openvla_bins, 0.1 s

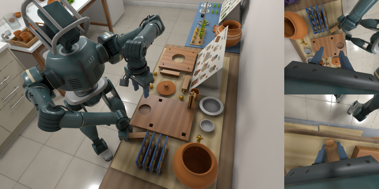R -86 242 1017, 9 63 77, 0 -78 63, 32. L -3 -14 740, 10 63 77, -70 -51 50, 49. Base. Camera 955, -9 -62 -78

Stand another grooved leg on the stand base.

127 122 121 128 128 127 1 128 131 132 128 128 128 113 128 128 128
